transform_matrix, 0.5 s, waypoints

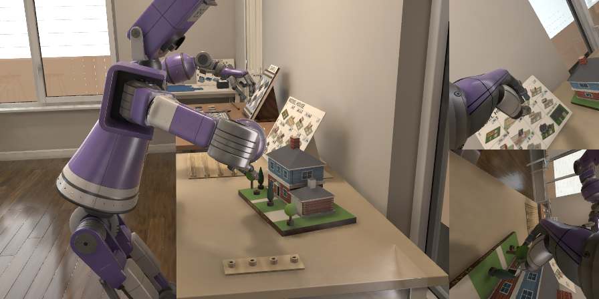R 368 4 122, 56 31 -77, -50 86 -2, 19, tips 15 24 124, 15 69 125, 6 45 62, -10 43 56. L 421 413 317, 40 -14 -91, -85 31 -42, 12, tips 14 -33 124, 23 -61 125, 6 -61 125, -10 -40 66. Base. Camera 150 -1354 592, 10 96 -27, 99 -11 -2
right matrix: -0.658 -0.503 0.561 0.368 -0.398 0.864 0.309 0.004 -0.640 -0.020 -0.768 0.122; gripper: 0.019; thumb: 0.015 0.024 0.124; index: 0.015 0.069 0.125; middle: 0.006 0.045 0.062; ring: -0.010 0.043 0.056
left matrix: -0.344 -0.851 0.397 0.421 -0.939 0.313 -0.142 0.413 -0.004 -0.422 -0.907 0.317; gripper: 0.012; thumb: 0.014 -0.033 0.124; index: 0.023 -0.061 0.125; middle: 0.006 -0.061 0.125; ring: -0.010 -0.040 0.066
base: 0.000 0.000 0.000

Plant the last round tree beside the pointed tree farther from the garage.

right matrix: -0.637 -0.544 0.546 0.400 -0.432 0.839 0.331 0.099 -0.638 -0.025 -0.770 0.101; gripper: 0.004; thumb: 0.016 0.034 0.122; index: 0.016 0.059 0.123; middle: 0.006 0.044 0.063
left matrix: -0.345 -0.850 0.398 0.421 -0.939 0.313 -0.143 0.413 -0.003 -0.423 -0.906 0.317; gripper: 0.013; thumb: 0.015 -0.033 0.124; middle: 0.006 -0.060 0.125
